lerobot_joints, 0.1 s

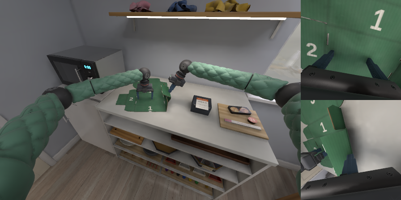R joints 84 43 -88 91 102 -71 45, 860 -153 86, -1 41 -91, 0 -91 -41, 0. L joints 78 26 -83 85 78 -90 58, 866 41 15, 0 0 -100, 0 -100 0, 100. Torso joints 647. Base. Head 0 38. Camera 147 -1 559, 78 0 -62, 0 -100 0
{"right_j1.pos": 84.4, "right_j2.pos": 42.7, "right_j3.pos": -87.6, "right_j4.pos": 90.7, "right_j5.pos": 102.5, "right_j6.pos": -71.1, "right_j7.pos": 44.7, "right_grip.pos": 0, "left_j1.pos": 77.7, "left_j2.pos": 26.0, "left_j3.pos": -83.3, "left_j4.pos": 84.6, "left_j5.pos": 78.4, "left_j6.pos": -89.9, "left_j7.pos": 58.1, "left_grip.pos": 91, "t1.pos": 647.2, "forward.pos": 0.0, "left.pos": 0.0, "turn_left.pos": 0.0, "pan.pos": 0.0, "tilt.pos": 38.0}

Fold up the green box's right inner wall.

{"right_j1.pos": 84.5, "right_j2.pos": 42.3, "right_j3.pos": -87.6, "right_j4.pos": 90.8, "right_j5.pos": 102.3, "right_j6.pos": -71.1, "right_j7.pos": 45.2, "right_grip.pos": 0, "left_j1.pos": 77.0, "left_j2.pos": 25.8, "left_j3.pos": -83.7, "left_j4.pos": 84.3, "left_j5.pos": 78.0, "left_j6.pos": -89.2, "left_j7.pos": 58.0, "left_grip.pos": 91, "t1.pos": 646.0, "forward.pos": 0.0, "left.pos": 0.0, "turn_left.pos": 0.0, "pan.pos": -0.1, "tilt.pos": 38.1}
